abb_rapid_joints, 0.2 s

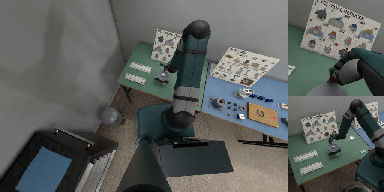R joints 12 53 116 -32 32, 591 -81 126, 22 28 -93, 80 -61 1, 0, tips 26 51 117, 18 57 124, 4 64 125. Torso joints 801. Base. Camera -2 171 926, 36 -2 -93, -7 -100 0
MoveAbsJ [12.1,53.2,116.4,-31.7,32.2], vmax, fine, tool0;
g_MoveTo 0.0;
Set_thumb [25.8,50.6,117.2];
Set_index [18.5,57.3,124.1];
Set_middle [3.8,64.1,124.8];
Set_torso [801.0];
Set_base [0.0,0.0,0.0];

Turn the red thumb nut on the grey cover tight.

MoveAbsJ [12.4,53.0,117.1,-31.7,32.0], vmax, fine, tool0;
g_MoveTo 25.6;
Set_thumb [15.8,25.6,124.2];
Set_index [18.5,65.3,125.1];
Set_middle [2.8,70.1,124.8];
Set_base [-0.3,0.0,0.0];
